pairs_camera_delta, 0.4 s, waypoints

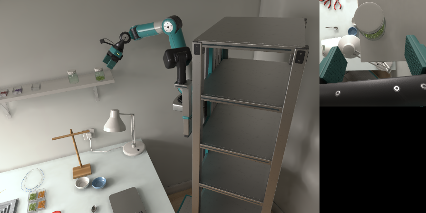R -314 -259 1497, -58 81 13, -41 -43 81, 94. Camera 1171, -6 -87 -49

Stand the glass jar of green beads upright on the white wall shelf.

position x=+30 y=-29 z=+0 rotation rx=+0.0 ry=+0.0 rz=-0.3
